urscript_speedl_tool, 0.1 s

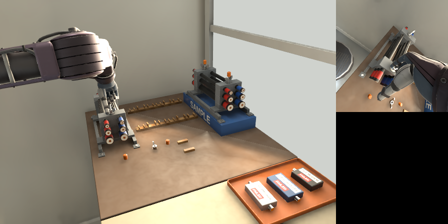R -235 371 791, 8 96 -28, -24 29 93, 53, tips 13 -10 103, 15 73 108, 5 37 63, -9 33 56, -18 33 50. Base. Camera 529, -3 44 90, 100 7 0

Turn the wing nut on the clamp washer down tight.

speedl(in_tool([-0.034, -0.002, 0.009, -0.11, -0.01, 0.04]), a=5)
rq_move(73)
set_thumb([0.000, 0.000, 0.000])
set_index([0.009, 0.016, -0.004])
set_middle([0.000, 0.000, 0.000])
set_ring([0.000, 0.000, 0.000])
set_little([0.000, 0.000, 0.000])
set_base([0.000, 0.000, 0.00])
